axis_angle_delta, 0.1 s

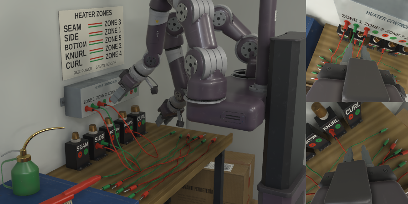R 429 -170 113, 63 -29 -72, -42 -91 0, 28. L 485 77 267, 66 12 -74, 17 -98 0, 28. Base. Camera -485 1351 680, 52 -82 -26, -85 -53 -1

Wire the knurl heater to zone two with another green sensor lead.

right position: -0.5 -2.3 -0.4; rotation: -0.02 -0.01 -1.00 9.5
left position: -2.9 2.3 -0.4; rotation: 0.10 -0.21 0.97 8.1
